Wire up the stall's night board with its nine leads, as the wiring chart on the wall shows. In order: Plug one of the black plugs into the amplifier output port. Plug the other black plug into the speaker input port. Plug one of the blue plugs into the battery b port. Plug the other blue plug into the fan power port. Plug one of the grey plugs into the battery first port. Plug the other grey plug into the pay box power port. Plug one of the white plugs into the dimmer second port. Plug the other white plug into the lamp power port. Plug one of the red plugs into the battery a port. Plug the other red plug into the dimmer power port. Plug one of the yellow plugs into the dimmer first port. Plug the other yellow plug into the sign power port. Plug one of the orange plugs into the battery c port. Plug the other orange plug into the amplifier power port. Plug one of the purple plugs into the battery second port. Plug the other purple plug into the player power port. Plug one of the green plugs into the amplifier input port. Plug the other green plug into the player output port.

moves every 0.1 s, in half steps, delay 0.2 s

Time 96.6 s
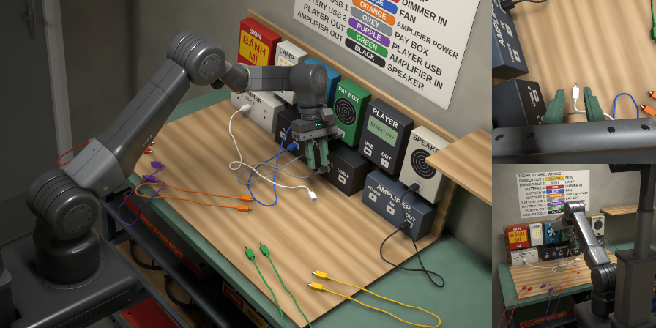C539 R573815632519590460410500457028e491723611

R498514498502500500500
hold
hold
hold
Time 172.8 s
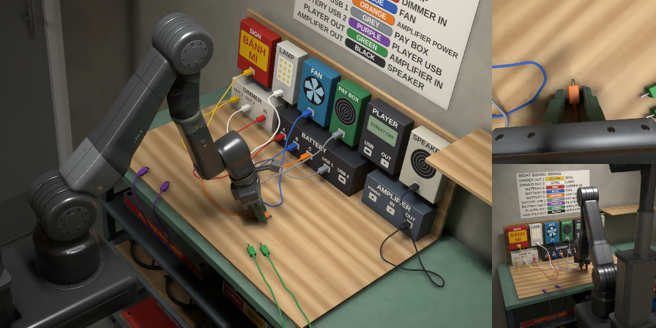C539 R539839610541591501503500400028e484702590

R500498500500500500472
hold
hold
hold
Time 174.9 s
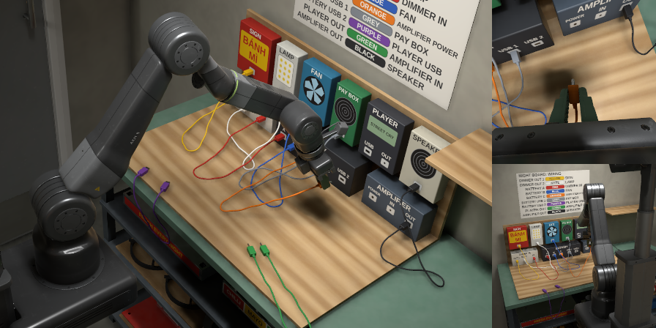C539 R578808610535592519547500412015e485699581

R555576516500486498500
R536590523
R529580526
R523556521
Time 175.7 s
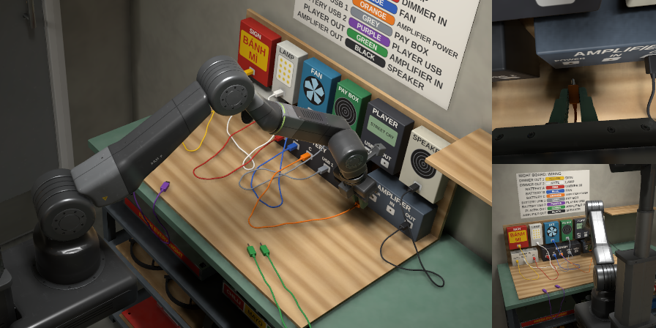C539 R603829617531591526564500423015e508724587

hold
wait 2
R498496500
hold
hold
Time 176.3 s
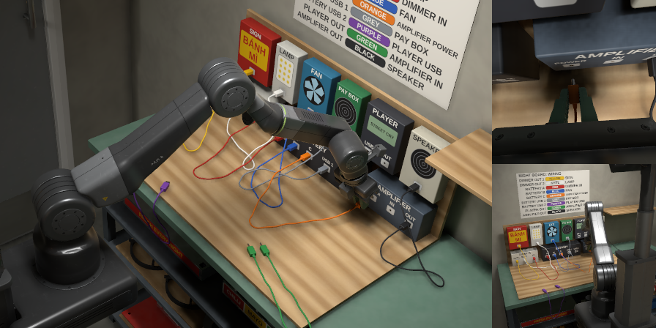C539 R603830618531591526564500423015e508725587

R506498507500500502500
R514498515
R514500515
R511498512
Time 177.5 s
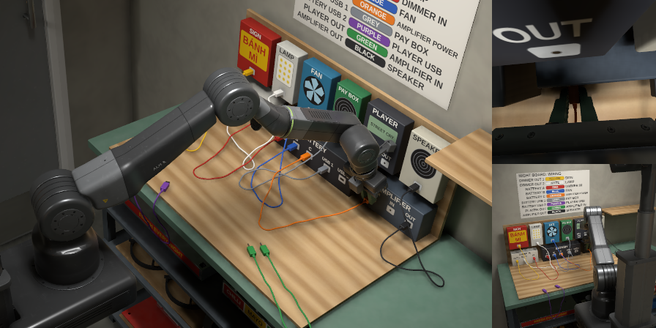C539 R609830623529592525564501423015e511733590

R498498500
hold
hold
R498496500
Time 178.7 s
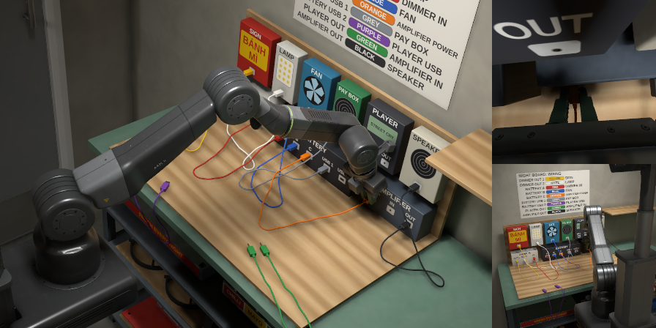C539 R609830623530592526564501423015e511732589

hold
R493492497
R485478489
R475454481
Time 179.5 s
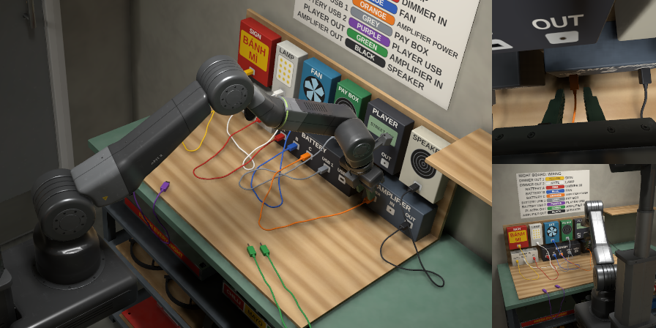C539 R604820619530592526564500423028e506722586

R414438501500488500500
R388478511498484500500
R377506518498480500500
R375522520500478500500
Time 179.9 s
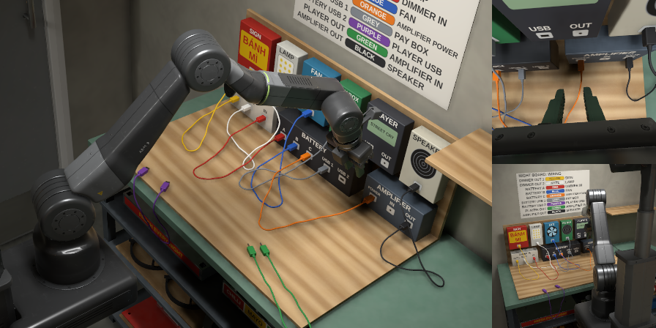C539 R591800616530591528568501426028e492704581

R375528520500480502500
R375526520500480502500
R375526520500478500500
R375526520500478500500
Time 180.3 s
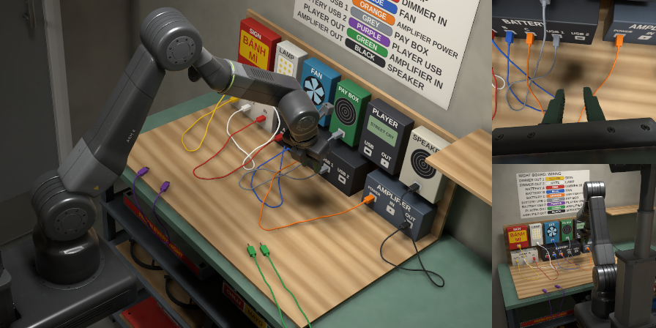C539 R563804620525592531578500438028e477694580

R375526520500480502500
R375528520500480502500
R377528520500480500500
R377526518500480500500
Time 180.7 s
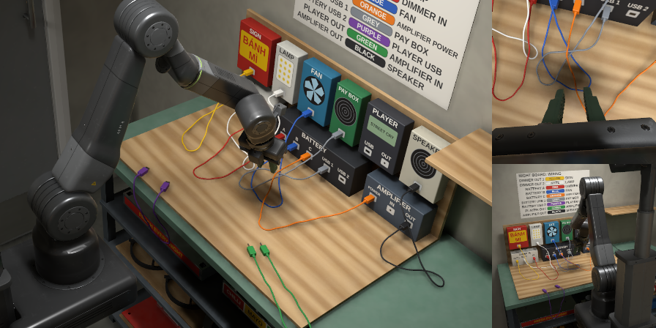C539 R536810625520591535587500451028e465687580

R375526518500478502500
R375526520500478502500
R377526520500480502500
R383524516502480500500
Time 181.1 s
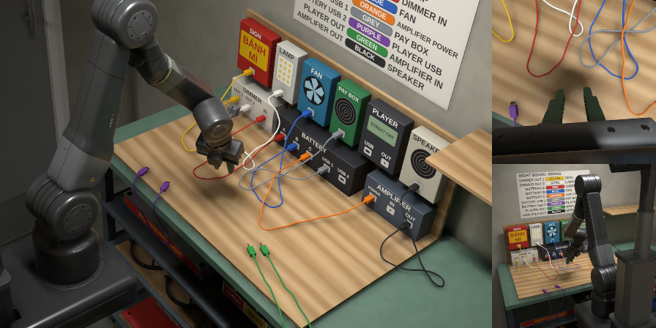C539 R508816629514591538594500465028e455684582

R397522515502482500500
R417518513500486502500
R443512509500490502500
R466506506500494502500
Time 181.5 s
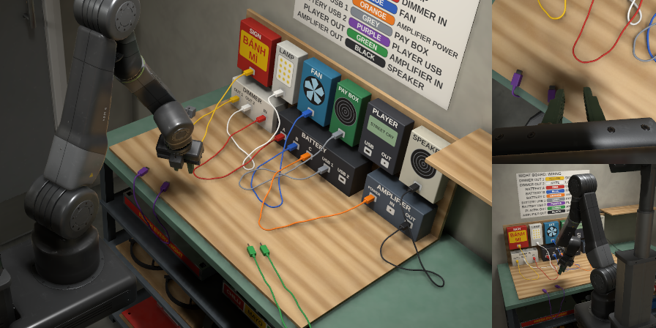C539 R483822633509591540598499480028e446683586

R486502501
hold
hold
hold
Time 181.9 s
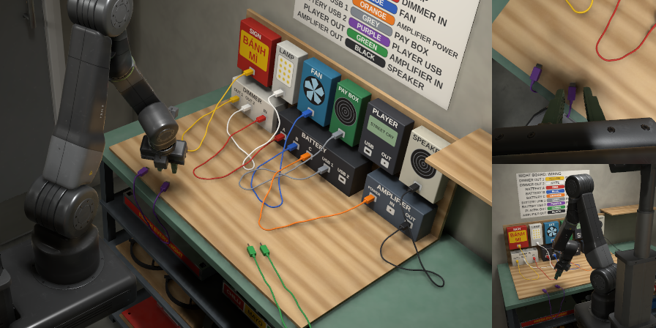C539 R474824635506591540599500485028e444683588

hold
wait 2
R502500498
hold
hold
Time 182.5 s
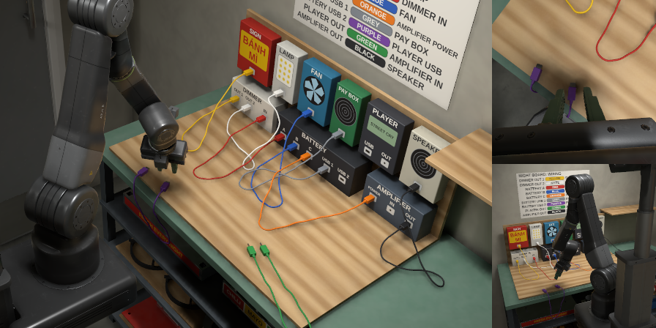C539 R475824635506591540599500485028e444683588

R495510497492502502500
R493522497486506501500
R491536498482508502500
R491548496480508504500
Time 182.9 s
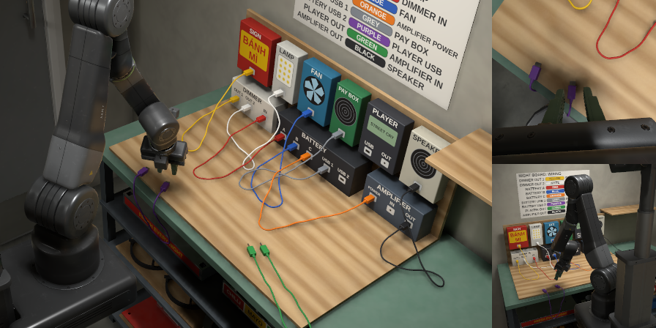C539 R474826634506593536599501483028e444684589

R493548497484506504500
R495542497492504502500
R497530497496502501500
R500518498
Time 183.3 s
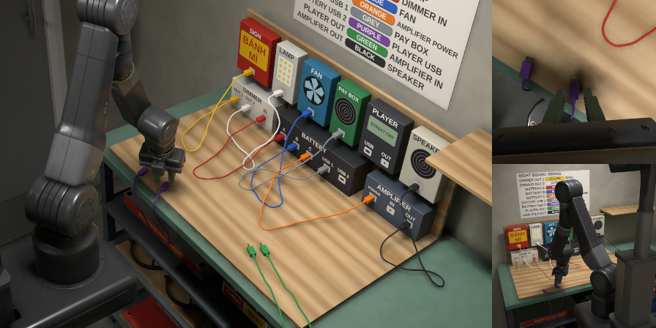C539 R473835634505597524598501478028e445690601

R500508498
hold
hold
hold
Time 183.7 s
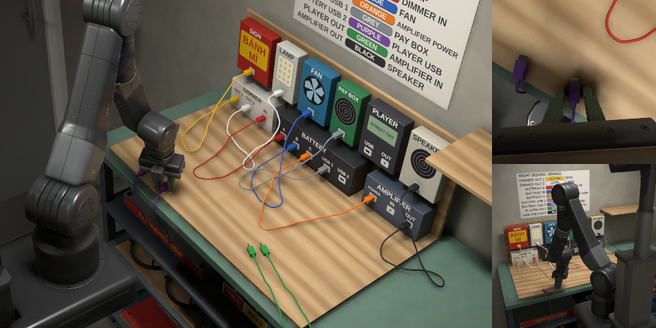C539 R472839634505597523597501478028e447693606

R500498498500500500472
hold
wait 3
R500500498
hold
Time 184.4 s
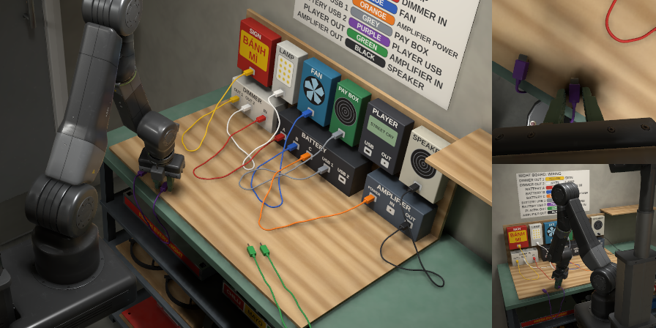C539 R472839634505597523597501478016e447693606

hold
R502488498
R502468498
R516442498500502500500
R540420497500508500500
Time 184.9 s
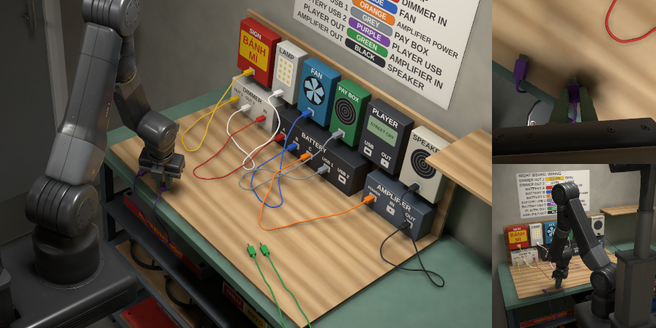C539 R473838634505597523597501478015e446692605

R570422492500514500500
R599446492500518498500
R617466492500520498500
R623474492500522500500
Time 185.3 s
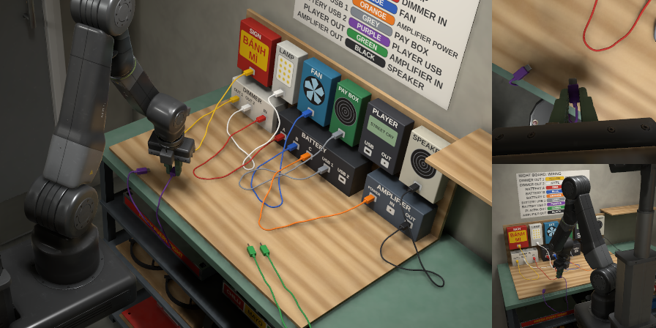C539 R481823633506597523596501472015e445685591

R623474491500524498500
R621474491500522498500
R621472491500522498500
R621472491500522498500
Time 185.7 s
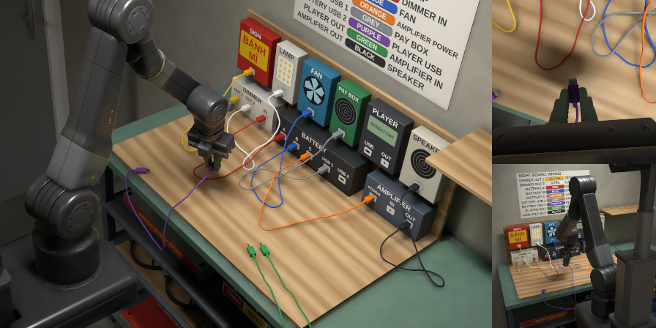C539 R508816632510597521590501456015e455686587

R621474491500522498500
R621474489500522500500
R621472489500524500500
R619472491500524498500
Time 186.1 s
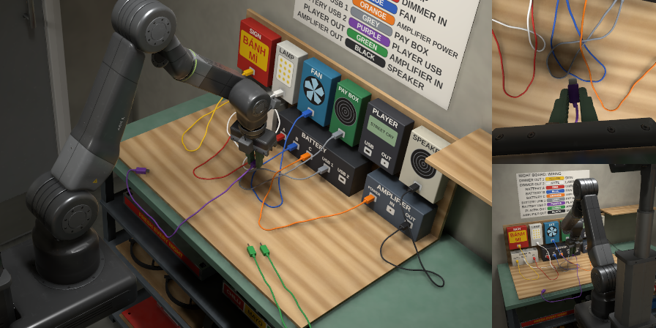C539 R535811630513597519581500442015e467690587

R618482494500522498500
R616500494500520498500
R597534503500516498500
R564576512502508498500
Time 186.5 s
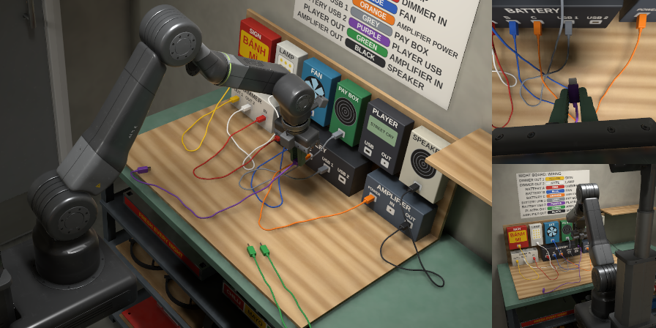C539 R562805628516597516570500429015e480699589

R542596521
R532588525
R524566525
R519540520
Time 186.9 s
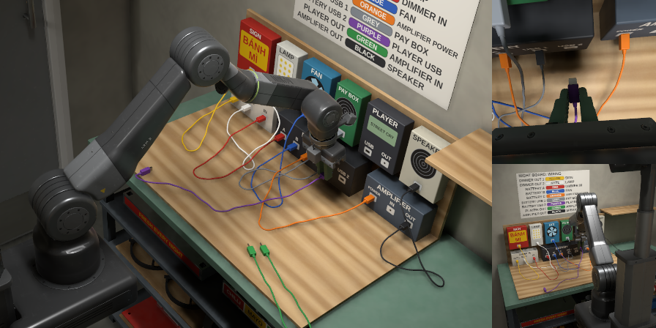C539 R579820630517597515564500423015e494713594

R511520512
R503506505500500500500
hold
hold
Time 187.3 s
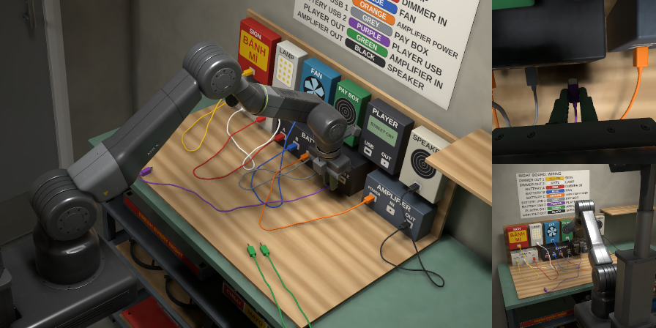C539 R584830634518597515564500424015e500723598

R498498498
hold
hold
hold
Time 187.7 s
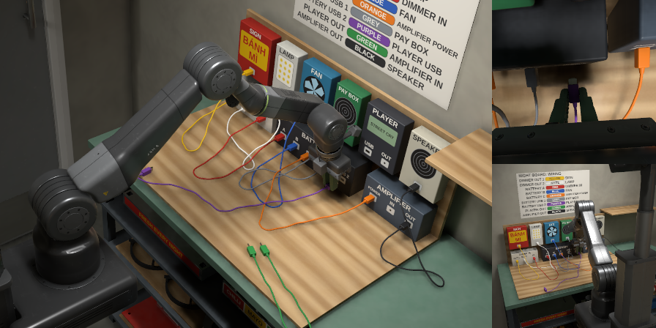C539 R584830635518597515564500424015e500723599

hold
R506498507
R513498513
R515498513
R513498511
R513498511
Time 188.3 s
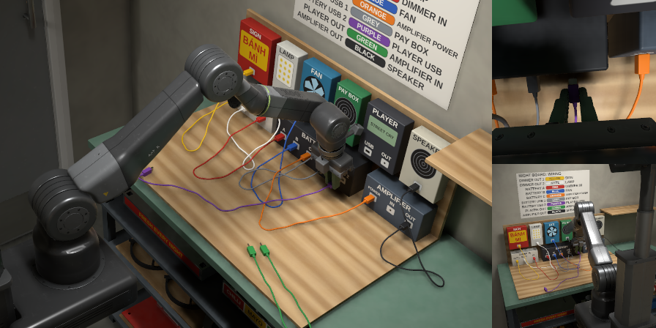C539 R586830637518597515564500424015e501725599

R515498513
R516500515
R516500517
R513500513
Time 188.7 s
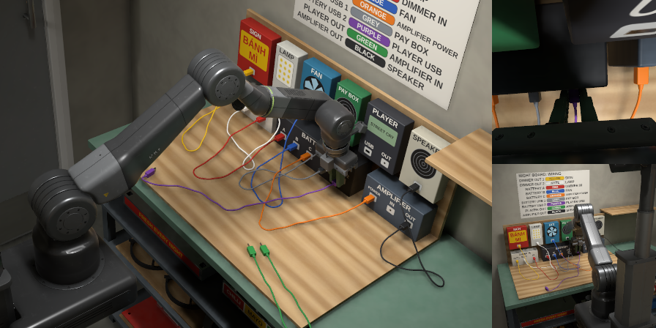C539 R589830639517598514564500424015e503728601

R508500508
R503500503
R498500500
R498500498
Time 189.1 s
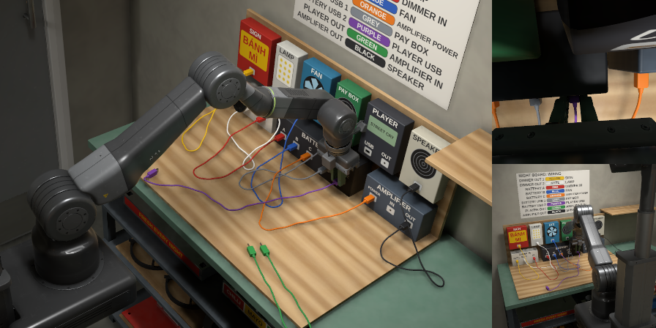C539 R590830639516598514564500423015e503730601

hold
hold
R498498498
hold
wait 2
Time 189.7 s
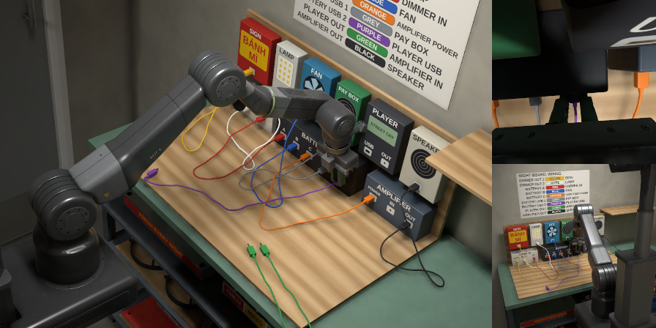C539 R590830639518597515564500423015e503729601

R498498498500500500513
hold
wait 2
R495492497
R485478489
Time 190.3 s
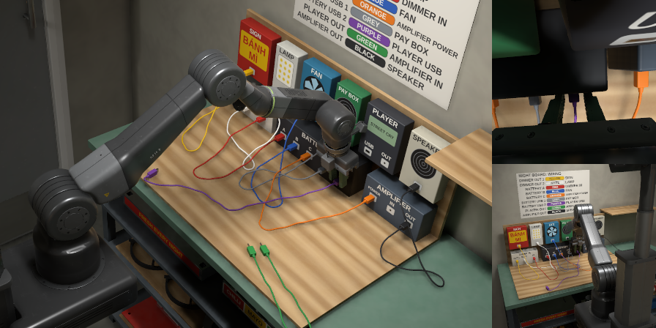C539 R590830639518597515564500423028e503729601

R473454480
R463422472
R455402471
R440402481500500500500
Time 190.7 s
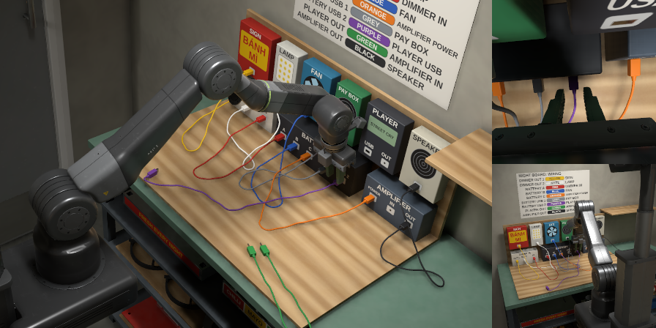C539 R586823636518597515564500423028e500723599

R421418495502500498500
R398446505502498498500
R381468511503498497500
R376480514503498497500
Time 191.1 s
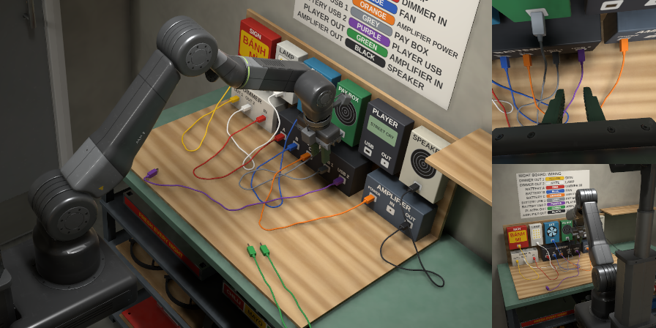C539 R571804633519597516564500424028e486705592

R374486514503498497500
R374490516503498497500
R374492516503496497500
R376492516503496495500
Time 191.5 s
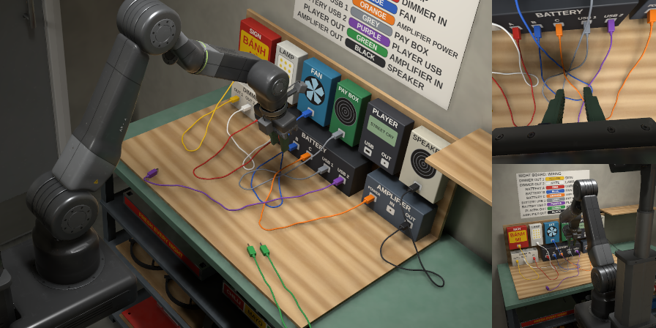C539 R544800636522596519566500425028e467691588

R376494516503498497500
R374496516503498497500
R376498516505498497500
R376498514505498497500
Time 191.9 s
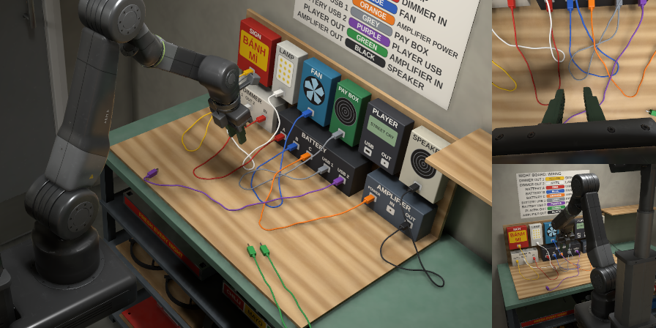C539 R516798640525594522567500426028e450683583

R376500516503496497500
R376500516503496497500
R383500516503498497500
R397500515504498499500
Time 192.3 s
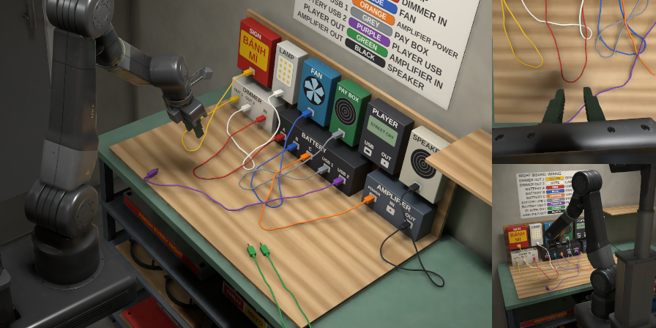C539 R488798644528593525569499427028e436679577

R418502510504498499500
R444502507
R466500506502498500500
hold
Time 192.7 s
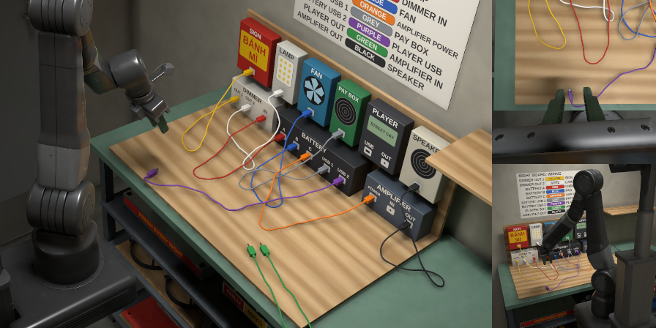C539 R467798647529591528570499428028e428677573

hold
R502500500
hold
hold
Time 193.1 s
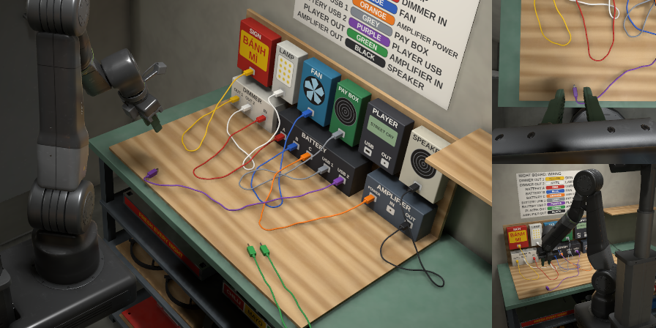C539 R464799647529591529570500429028e427677573

hold
R502500500
R504502499
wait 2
R500498498
hold
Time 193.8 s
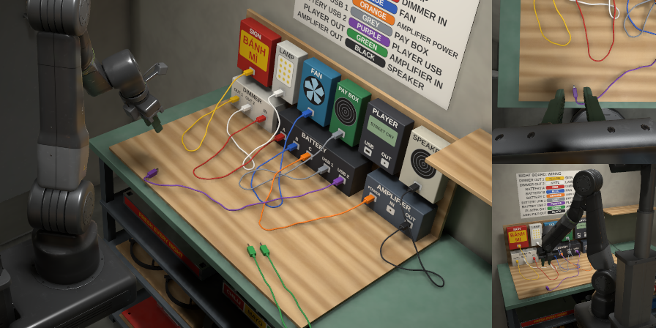C539 R465799648529591529570500429028e427677574

R500506498e500506500
R500520498e500520500
R500534500e500534500
R500544500e501542504
R502550500e502544510
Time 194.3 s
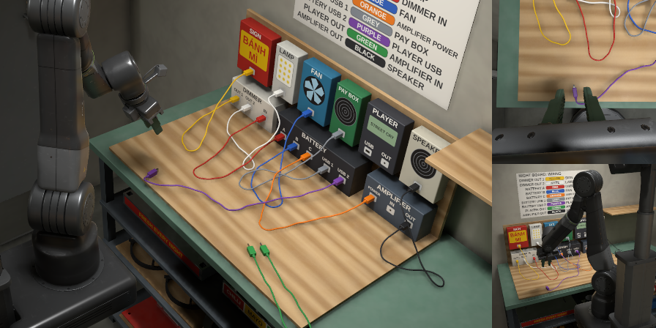C539 R465801647529591529570500429028e427679574

R502548498e502542508
R500540498e500540500
R500536498e500540498
R500536500e500540498
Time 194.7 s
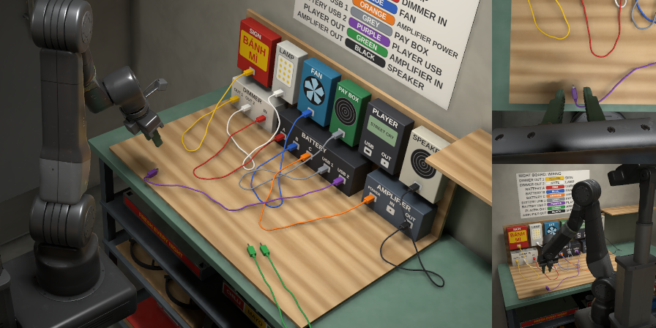C539 R465812647529591529570500429028e427689575

R500538500e500540498
R500536498e499540496
R502526498e497536488
Re498520490
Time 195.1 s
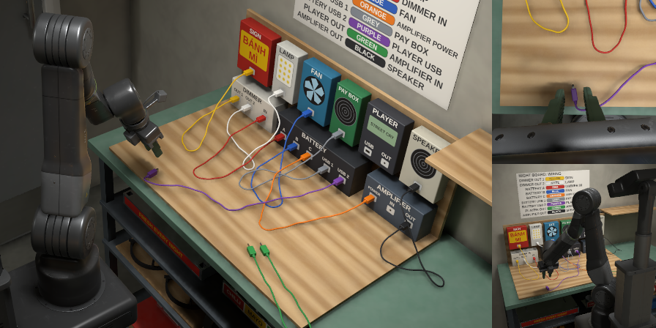C539 R465820648529591529570500429028e427698575

hold
hold
hold
hold
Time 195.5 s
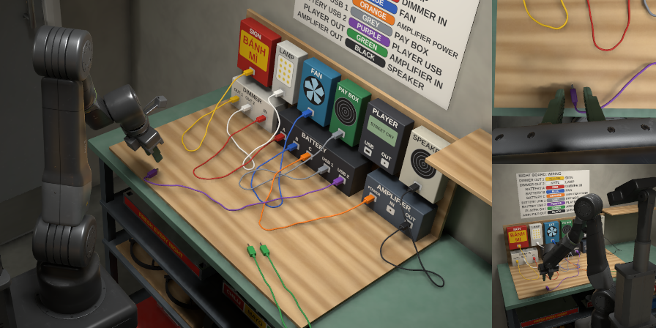C539 R465823648529591529570500429028e427702573

hold
R500498498
Re497510488
Re497518478
Re496524474
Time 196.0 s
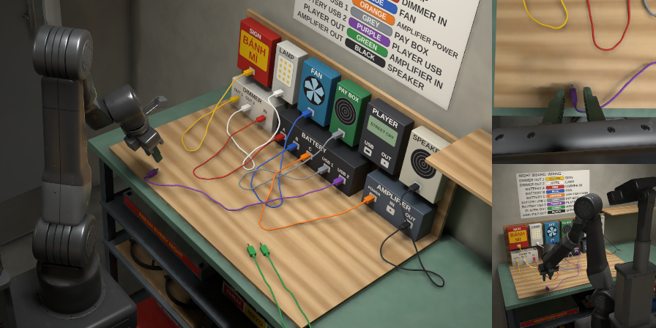C539 R465823647529591529570500429028e427702573

Re495528470
Re495532470
Re495534468
Re495534470
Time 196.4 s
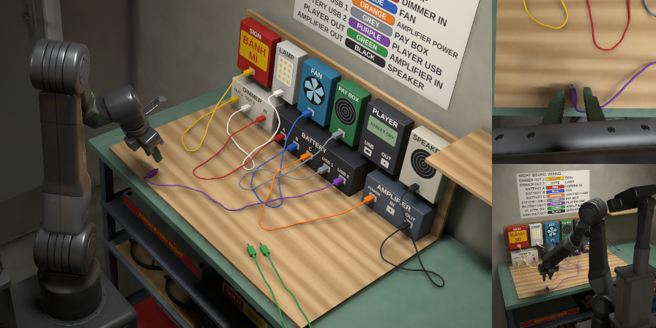C539 R465824647529591529570500429028e426707568

Re496534474
R500500500e497530478
Re498524484
Re500518490
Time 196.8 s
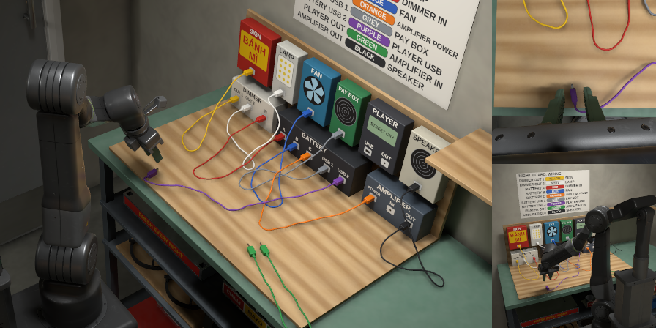C539 R465824647529591529570500429028e425714561

R500502500
hold
hold
R502500498
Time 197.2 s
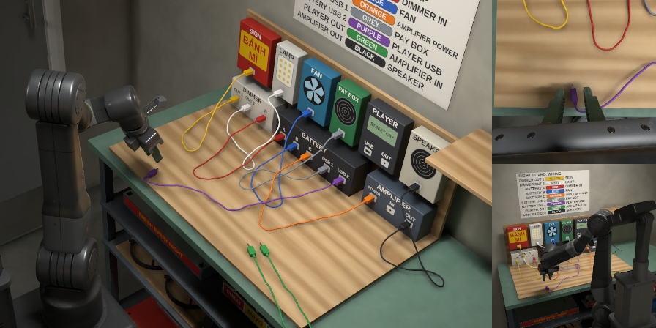C539 R465824648529591529570500429028e425718558

hold
hold
R500508500505498495500
R498518498512496489500
R498530498515494486500
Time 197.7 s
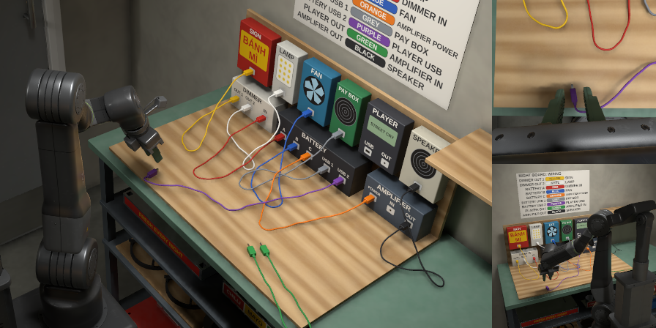C539 R465824647529591529570500429028e425718558

R498538498517494484500
R496542499515494486500
R496544499512494491500
R498538498
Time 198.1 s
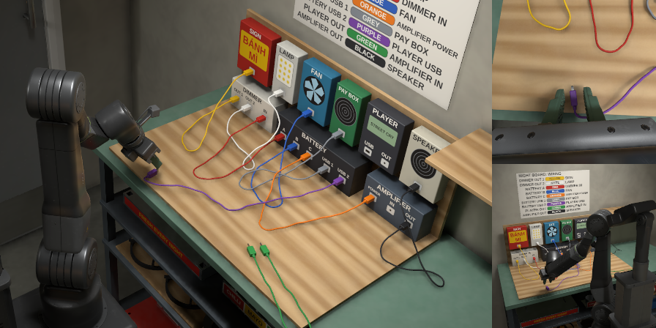C539 R464830647537584539573499431028e425718560

R497526497
R500514498
hold
hold
